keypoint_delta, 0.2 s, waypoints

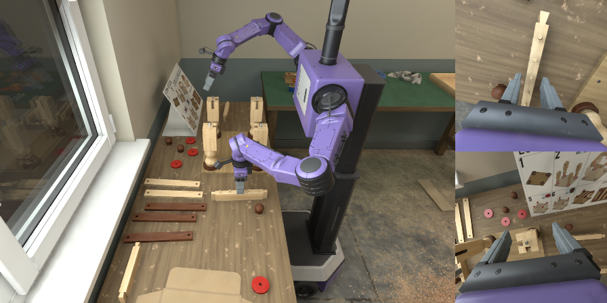R -100 592 1362, -43 90 1, 3 1 100, 84. L 47 830 877, 0 100 0, -5 0 100, 40. Base. Camera 897, 0 60 80, 100 0 0

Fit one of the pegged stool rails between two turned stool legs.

R500500500500499500500500500 L500540501499500502501500494 B500500500
